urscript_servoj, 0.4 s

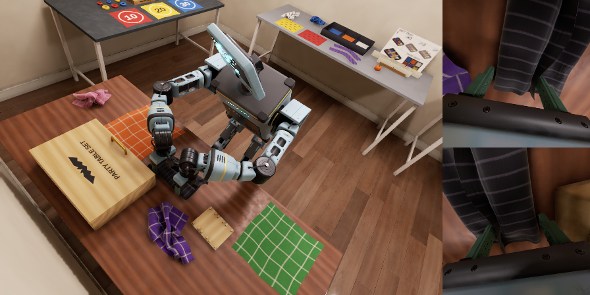R joints 123 14 -84 69 85 -95 -35, 619 -75 34, 0 -1 -100, 100 -1 0, 78. L joints 121 14 -80 69 83 -96 -36, 620 73 35, 1 0 -100, -100 0 -1, 78. Torso joints 274. Base. Camera 1048 412 1005, -58 -29 -76, -63 75 19
servoj([2.1474, 0.2453, -1.4618, 1.1968, 1.4914, -1.6606, -0.6160]) # right
rq_move(73) # right
servoj([2.1152, 0.2437, -1.4021, 1.2014, 1.4480, -1.6801, -0.6273]) # left
rq_move(75) # left
set_torso([0.274])
set_base([0.000, 0.000, 0.0000])

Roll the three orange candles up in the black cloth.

servoj([2.1752, 0.2454, -1.4375, 1.1948, 1.5071, -1.6932, -0.6170]) # right
servoj([2.1453, 0.2419, -1.3805, 1.1993, 1.4648, -1.7188, -0.6262]) # left
